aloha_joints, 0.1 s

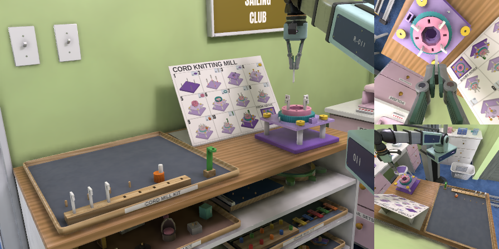R joints 81 107 82 82 0 -107 -152, 144 -589 259, 1 0 -100, 95 -32 1, 4. Torso joints 614. Base. Camera 471 619 421, 3 -96 -28, -100 -2 -5
[1.415, 1.867, 0.082, 0.082, 0.008, -1.867, -2.655, 0.04, 0.614, 0.000, 0.000, 0.000]

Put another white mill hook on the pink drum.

[1.438, 1.795, 0.081, 0.081, 0.000, -1.798, -2.742, 0.00, 0.614, 0.000, 0.000, 0.000]
